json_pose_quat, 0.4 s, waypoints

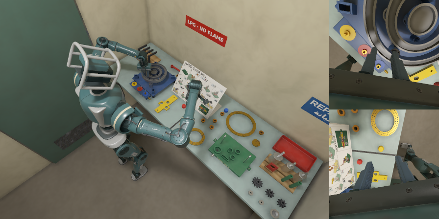R 415 -379 1173, 0 0 -100, -95 -33 0, 46. L 490 190 997, 4 2 -100, 64 -77 1, 30. Base. Camera -160 -761 2153, 37 41 -83, 73 -69 -2
{"right": {"position": [0.415, -0.379, 1.173], "rotation": [0.000, 0.815, -0.580, 0.002], "gripper": 0.046}, "left": {"position": [0.490, 0.190, 0.997], "rotation": [0.005, -0.940, -0.341, -0.022], "gripper": 0.030}, "base": [0.000, 0.000, 0.000]}

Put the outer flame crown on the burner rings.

{"right": {"position": [0.415, -0.378, 1.173], "rotation": [-0.005, 0.815, -0.580, -0.004]}, "left": {"position": [0.492, 0.173, 1.001], "rotation": [-0.003, -0.995, -0.100, -0.009]}}
